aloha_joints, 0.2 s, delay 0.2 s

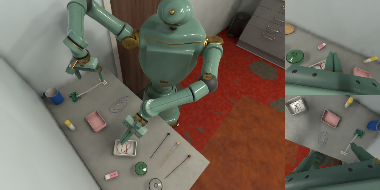R joints 4 135 12 105 164 -98 49, 423 -383 303, 0 0 -100, 0 -100 0, 110. L joints 105 -6 -105 63 -136 38 -121, 671 -178 163, 66 -53 -54, -53 -83 17, 2. Torso joints 257. Camera 886 -51 876, -57 -8 -82, -15 99 0
[1.835, -0.103, -1.836, 1.094, -2.369, 0.663, -2.104, 0.02, 0.076, 2.358, 0.209, 1.834, 2.860, -1.704, 0.854, 1.00, 0.257]

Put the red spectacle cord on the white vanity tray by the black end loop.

[1.738, -0.185, -1.888, 0.922, -2.208, 0.634, -2.270, 0.00, 0.076, 2.358, 0.209, 1.834, 2.861, -1.704, 0.854, 1.00, 0.257]
